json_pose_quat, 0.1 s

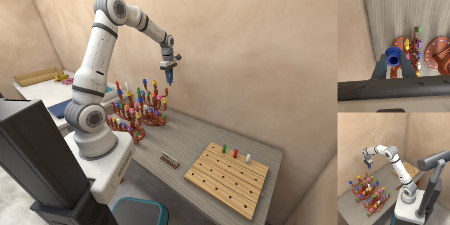R 586 -225 331, 1 -1 -100, -89 46 -1, 25. Base. Camera -350 -426 667, 82 20 -53, 19 -98 -8
{"arm": {"position": [0.586, -0.225, 0.331], "rotation": [0.002, -0.521, 0.854, -0.006], "gripper": 0.025}, "base": [0.000, 0.000, 0.000]}

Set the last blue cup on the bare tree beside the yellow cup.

{"arm": {"position": [0.615, -0.194, 0.344], "rotation": [0.004, -0.521, 0.854, -0.005], "gripper": 0.000}}
